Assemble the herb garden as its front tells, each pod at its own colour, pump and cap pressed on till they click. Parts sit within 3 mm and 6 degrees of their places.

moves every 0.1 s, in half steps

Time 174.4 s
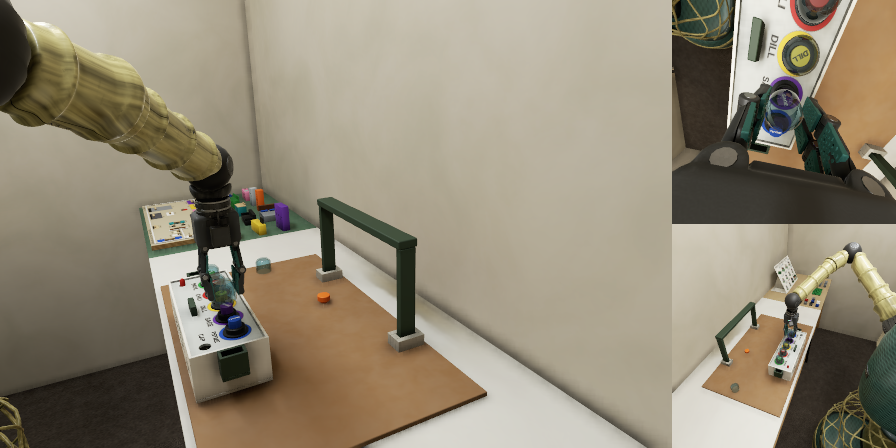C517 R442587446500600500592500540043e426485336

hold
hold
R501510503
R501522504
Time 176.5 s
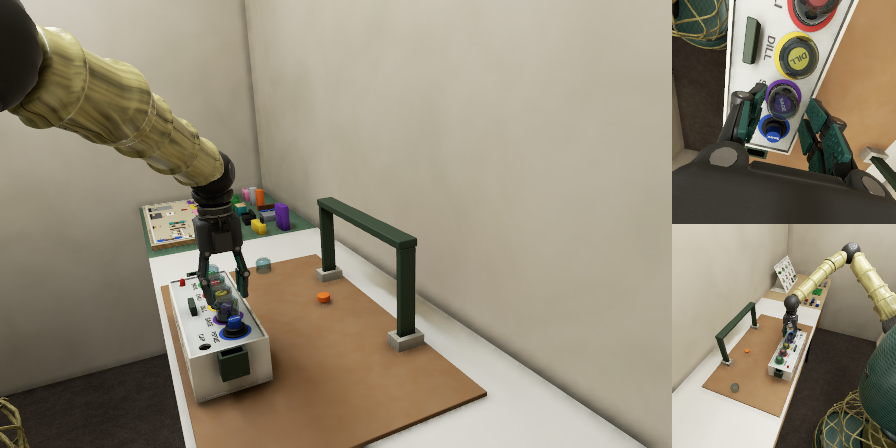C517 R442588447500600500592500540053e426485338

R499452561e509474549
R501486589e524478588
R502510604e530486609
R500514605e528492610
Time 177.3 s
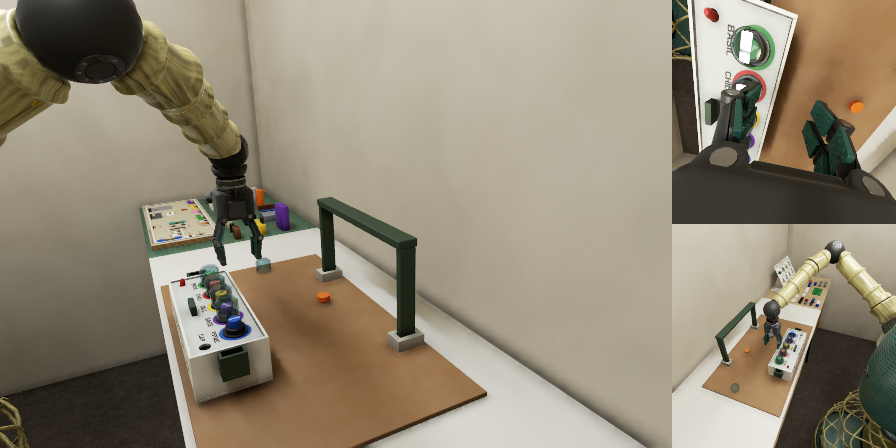C517 R443585486500600499592501540066e434480377

R500516605e509510602
R500516603e508516599
R500516603e504520598
R502516606e500522599
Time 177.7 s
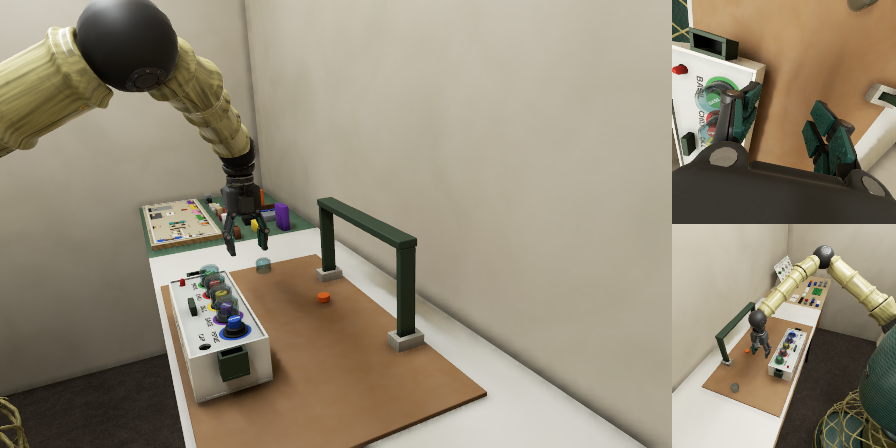C517 R443588508499600499592501540066e436483399

R500516603e497526596
R500516603e493526594
R500516603e488528595
R500516603e486532594
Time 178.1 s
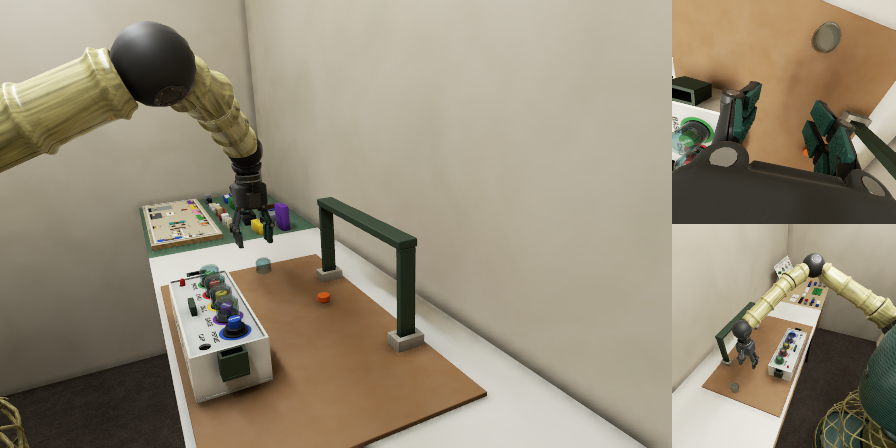C517 R443592530499600499592501540066e435489421

R502516606e483536593
R501520601e479538590
R500536584e482546580
R501550563e486546563
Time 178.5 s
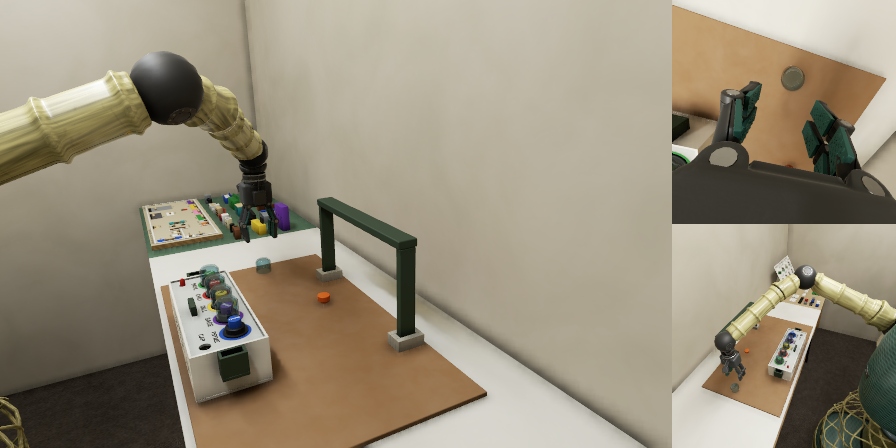C517 R443596551499600499592501540066e431498440

R501552536e493540540
R501544515
R501526503
hold
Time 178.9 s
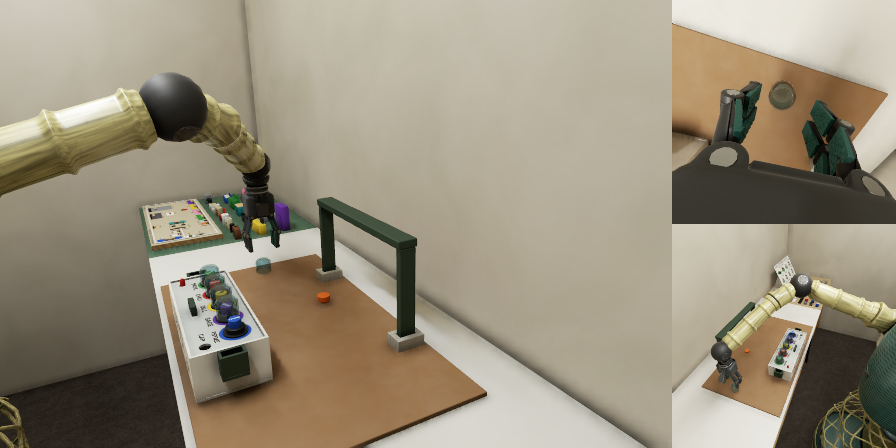C517 R443605556500600499592500540066e429504446

hold
hold
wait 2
R501500498
hold
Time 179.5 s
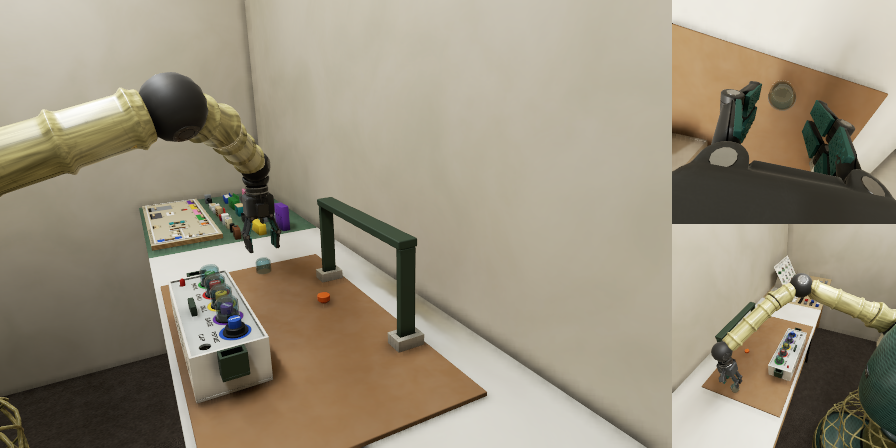C517 R443606556500600500592500540066e430504446

hold
hold
R498518499
R497538497
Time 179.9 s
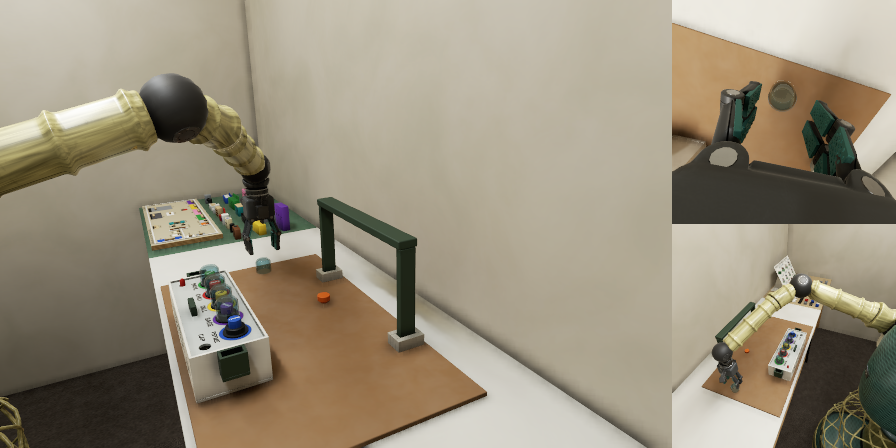C517 R443608556500600500592500540066e430504446

R497546497
R498542499e504526506
R498536499e503522503
R498530499e502520507
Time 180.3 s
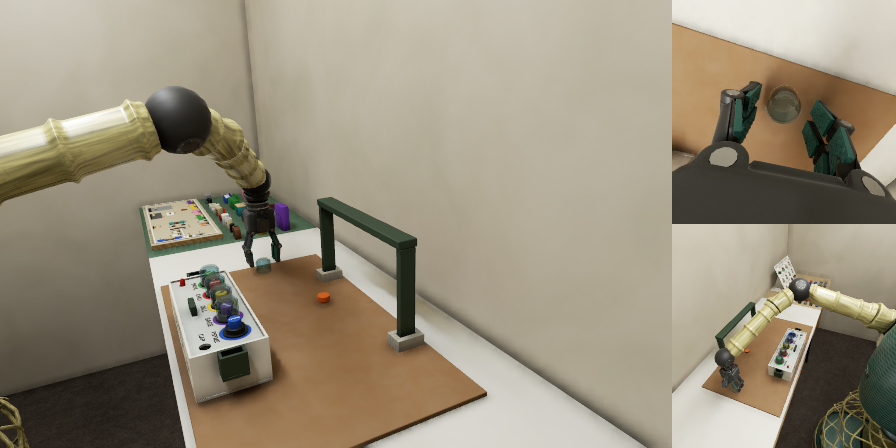C517 R443617556500600500592500540066e430509447

R500520500
R499514502
hold
R498502499
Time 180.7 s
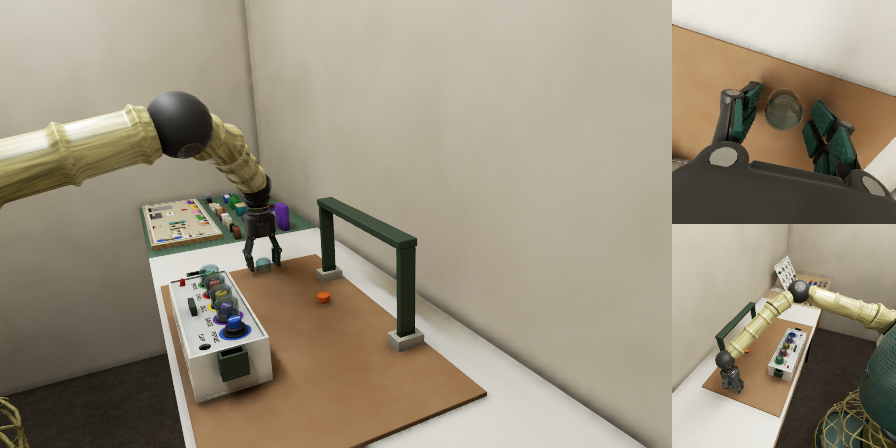C517 R443620556500600500592500540066e430512448

R500500500500500500475
R500500500
hold
hold
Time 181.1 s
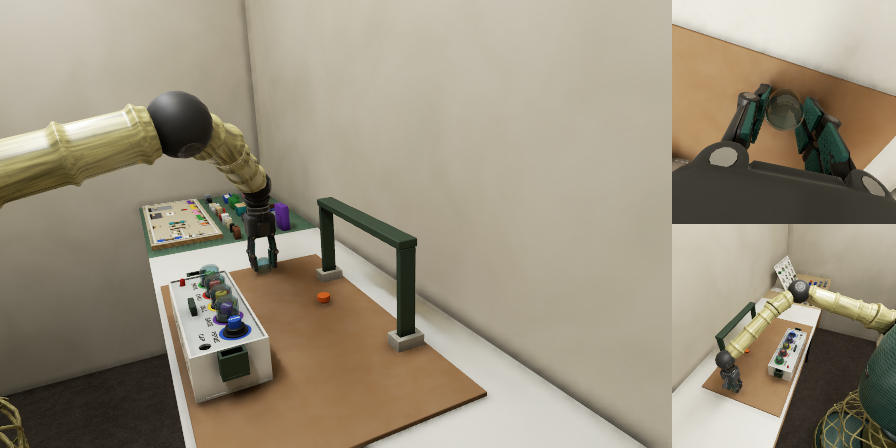C517 R443620556500600500592500540043e430512448

hold
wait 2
R500476500
R499450496
R500426479e504452468
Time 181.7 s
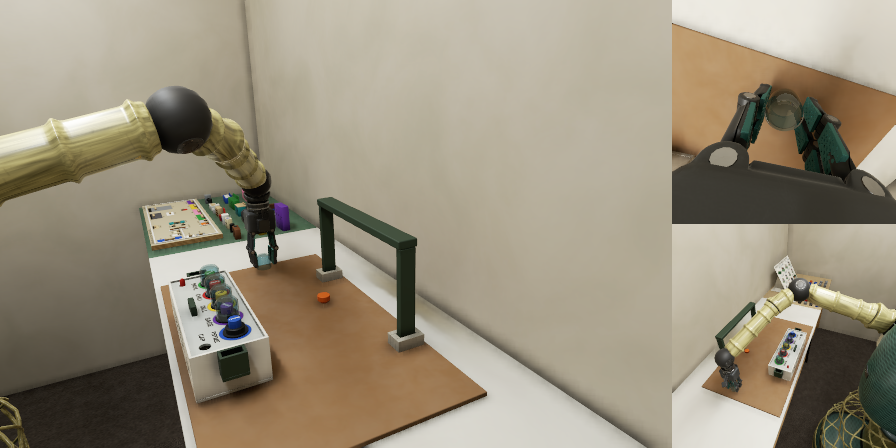C517 R443615556500600500592500540043e430508447

R503418459e511446447
R508428431e518444426
R505448411500500500500e520446412
R505464399e521454404
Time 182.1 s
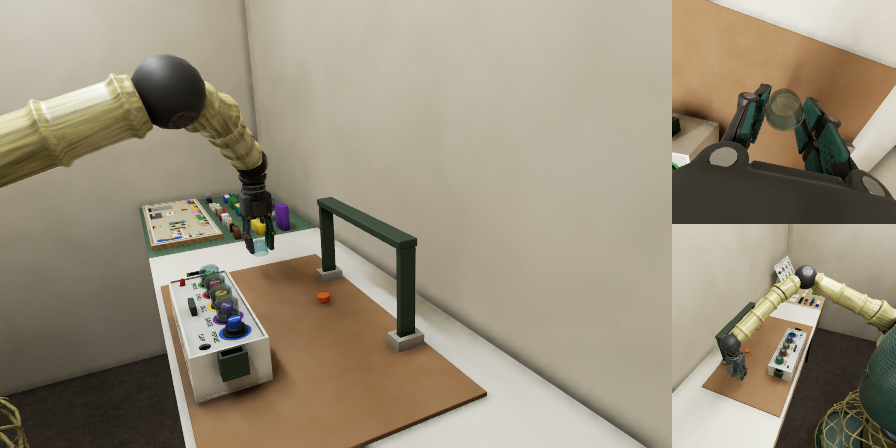C517 R444600542501600500592499540043e433496432

R505470394e517458401
R505474392e514462399
R505474392e509466400
R507472395e507472399
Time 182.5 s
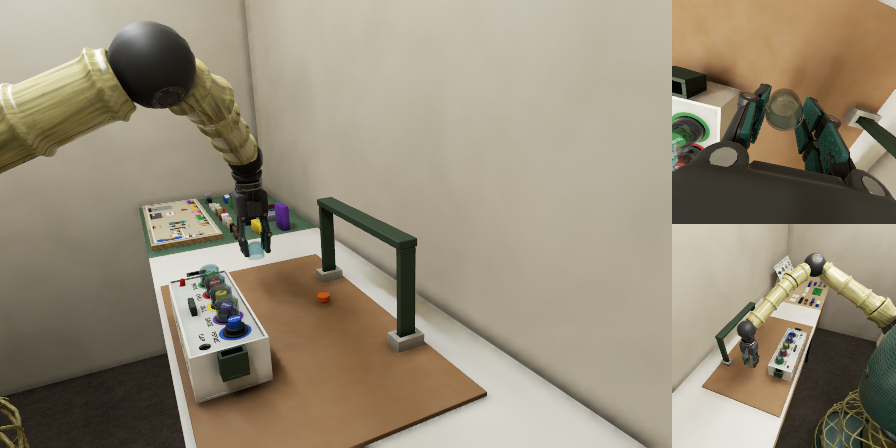C517 R445594520501600501592499540043e436487411

R507472395e503474398
R507472395e500476397
R505474394e496480396
R505472394e490480394
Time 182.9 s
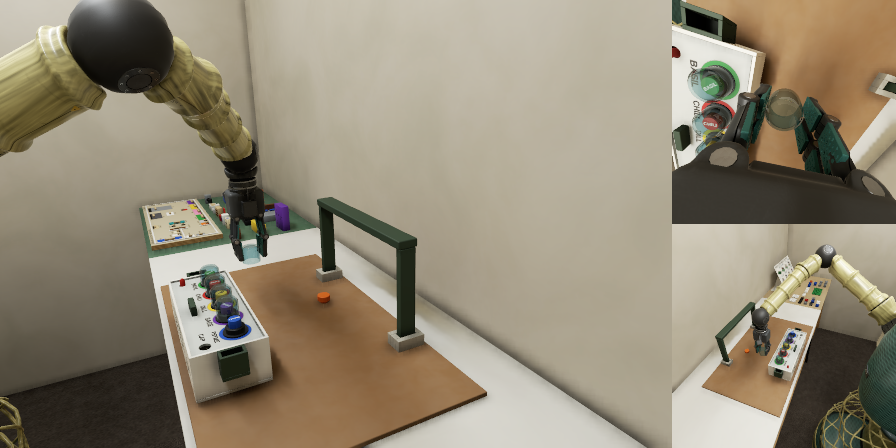C517 R446588497501600501591499540043e436482388

R505474392e486486393
R505474394e484492392
R507472393e481494391
R507472393e476496391
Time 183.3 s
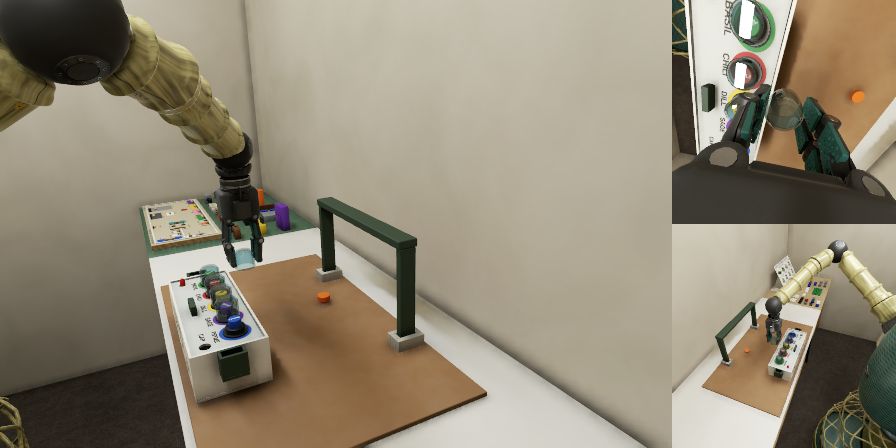C517 R447583474500600501592499540043e433480364

R505472394e472502390
R505472394e468508391
R507474395e464514392
R507478395e461522393
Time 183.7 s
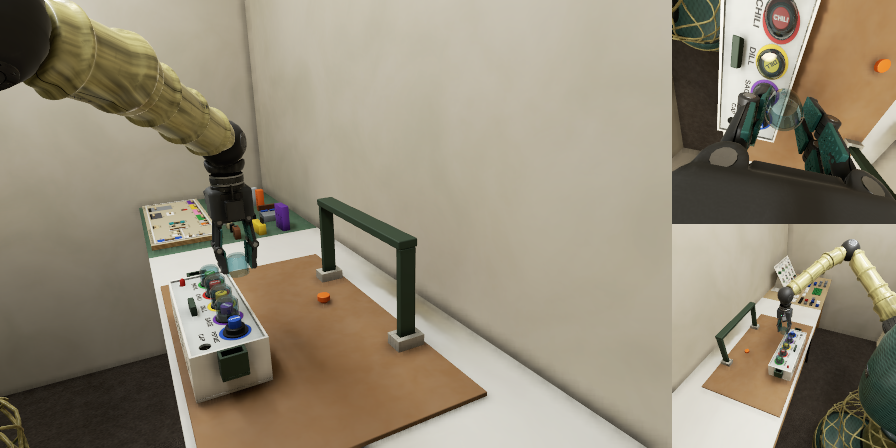C517 R448577452500600501592499540043e426481340

R507490395e462528397
R505518413e473534422
R502548435e486538447
R503556465e498532474
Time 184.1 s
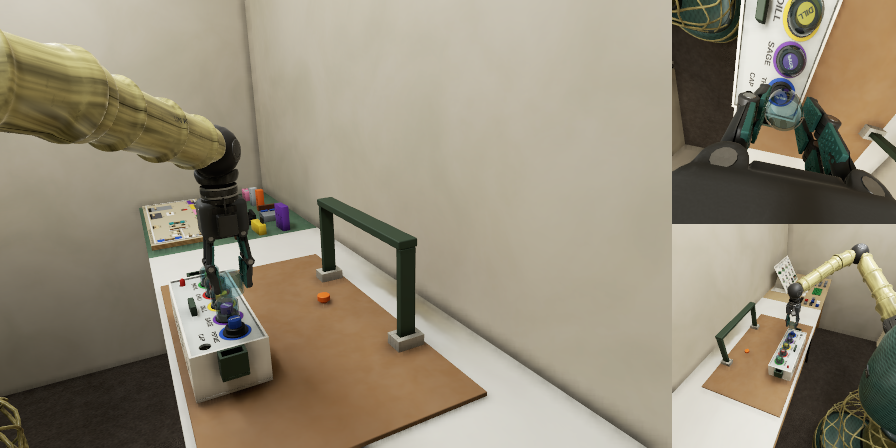C517 R449580433500600501591500540043e420489322

R500546485
R499524496
R498508499
hold
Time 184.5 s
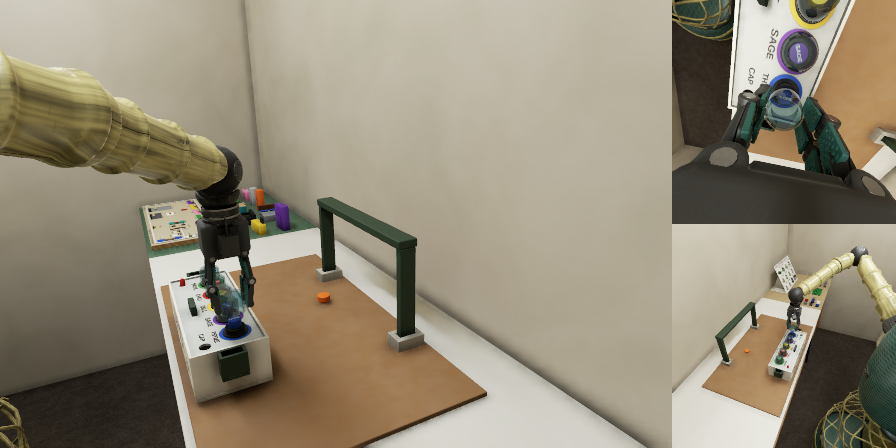C517 R449587431500600500591500540043e420491321

hold
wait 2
R499498502
R499498504
hold
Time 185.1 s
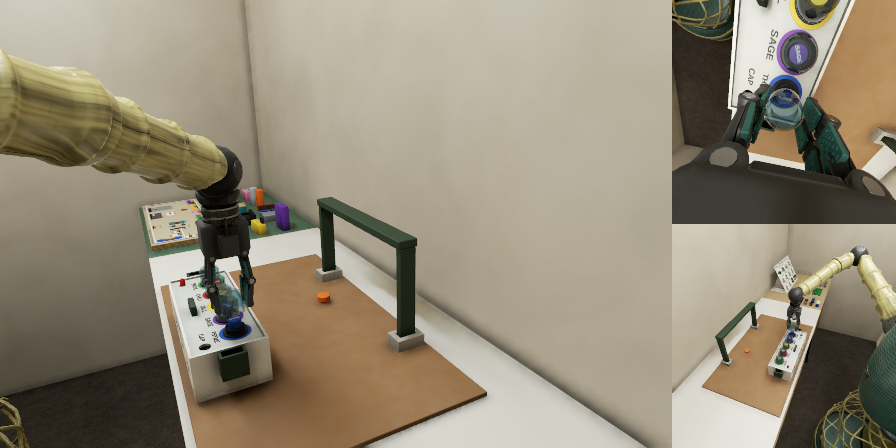C517 R449587431500600500592500540043e420491321

hold
hold
R499510502
R501524504
R501530504
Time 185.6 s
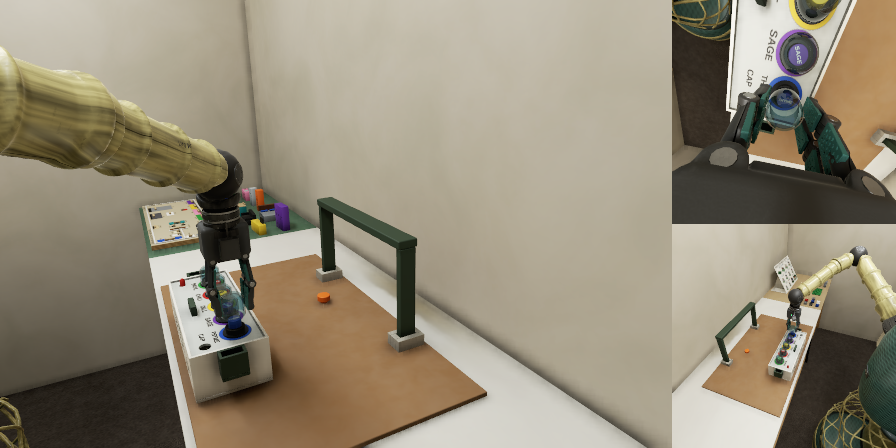C517 R449589432500600500592500540043e421492323

R499530502
R498526499
R498520499
R498514499e504512499
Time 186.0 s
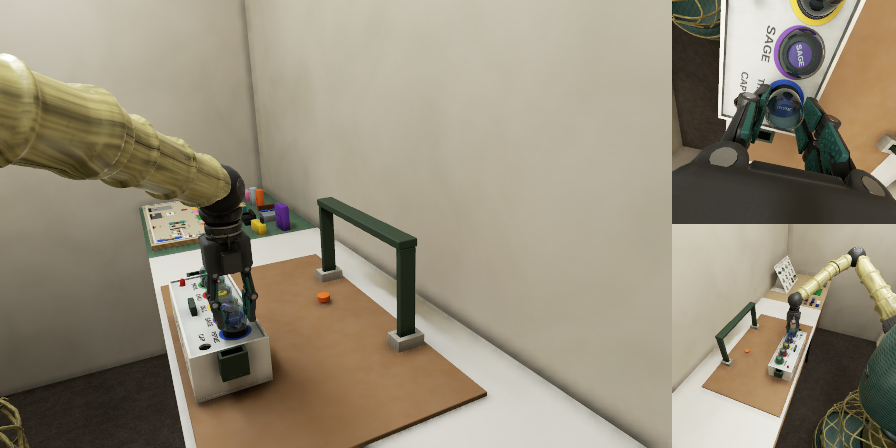C517 R449595432500600500591500540043e423493324

R497510501
R499506502
R499502502500500500509
hold
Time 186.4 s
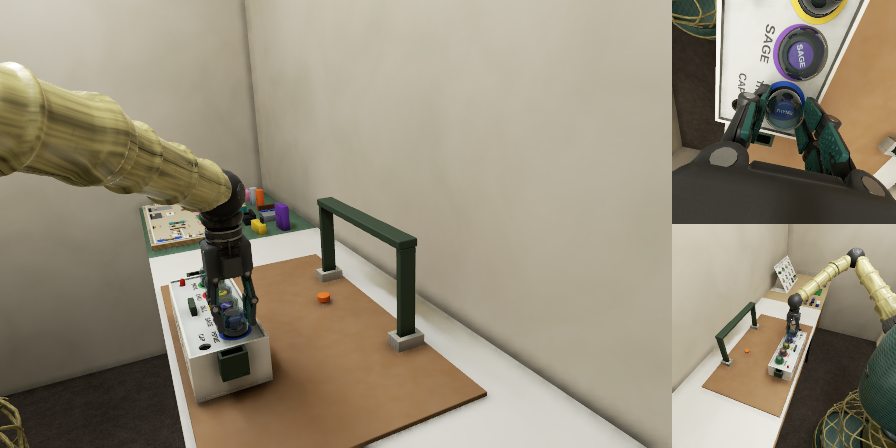C517 R449597432500600500592500540048e423494324

hold
R500500500
hold
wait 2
R497476501
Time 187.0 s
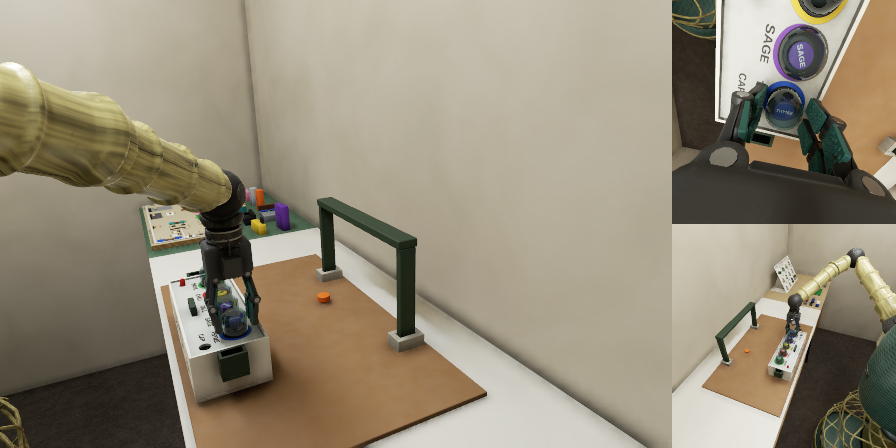C517 R449597432500600500592500540053e423494324

R499450502
R503426509
R512416523500500500488e492472506
R526434550e510470539
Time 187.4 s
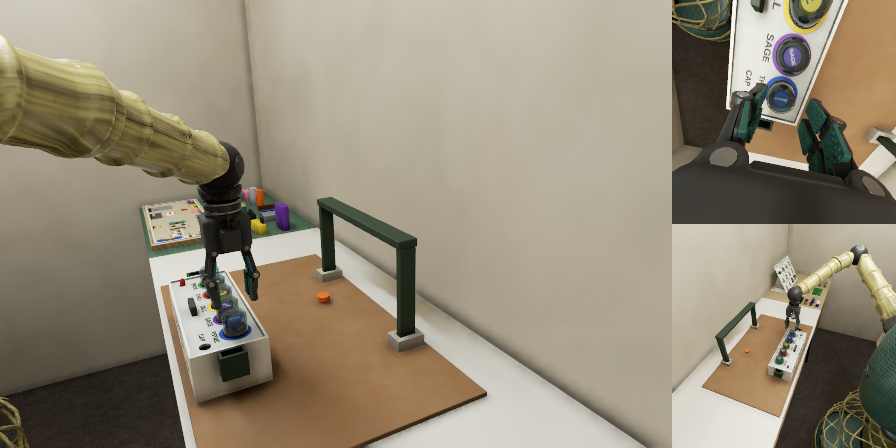C517 R450583434500600500592500540053e421489324

R541464574e528468576
R551480590e536470596
R551484594e535476600
R550486594e532484596
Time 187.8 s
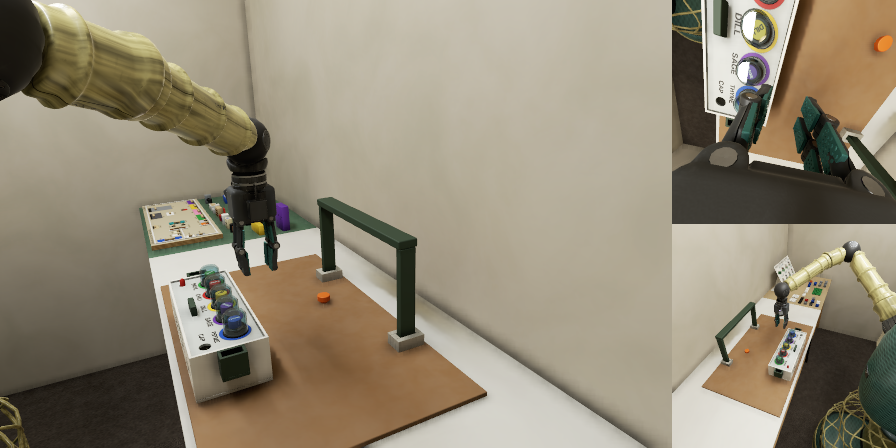C517 R460576452499600500591501540041e427483342

R548486591e528490595
R550486592e526494595
R552486592e524498596
R550488592e520502595
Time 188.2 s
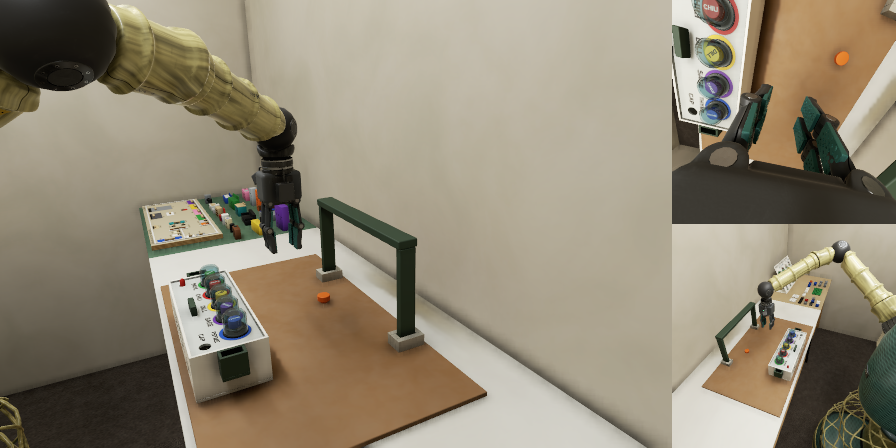C517 R471573471499600500592501540041e433481363

R552486594e517506596
R552486592e515510595
R550488592e513514597
R548500587e510520594
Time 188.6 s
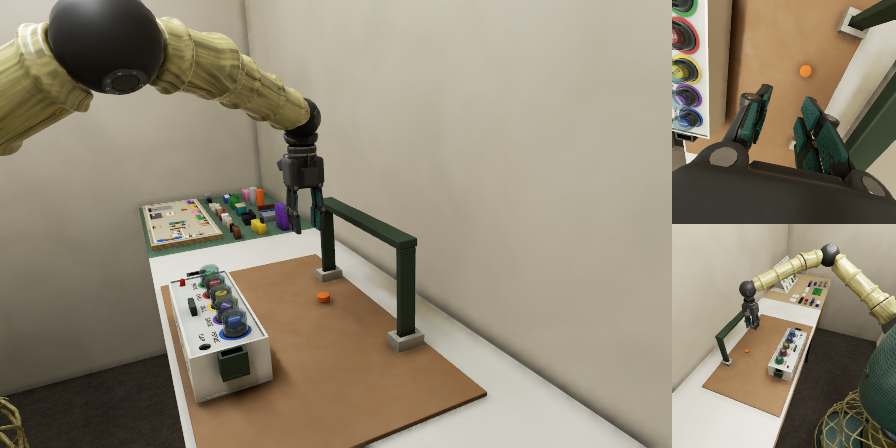C517 R482570491499600500591501540041e437483385

R544518579e510528587
R526554548e513536557
R510588516e515542524
R503600499e515544507
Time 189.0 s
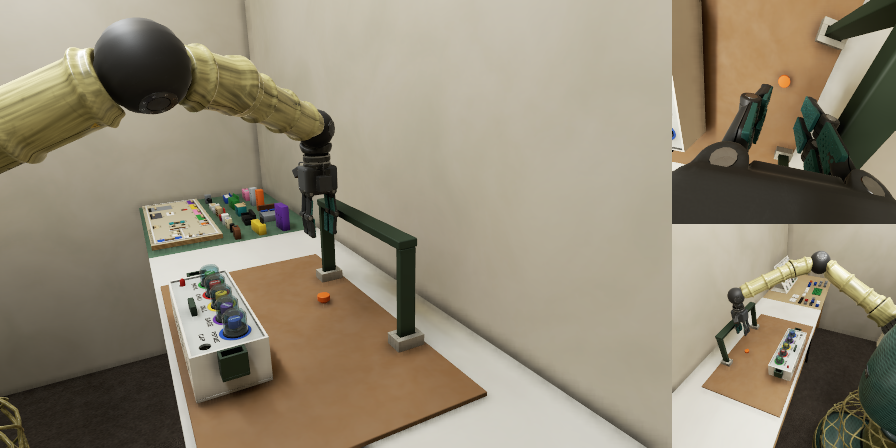C517 R489580502499600500591501540041e439491398

R499592496e513540506
R498570499e510530507
R497550501e507522504
R498524499e504512501
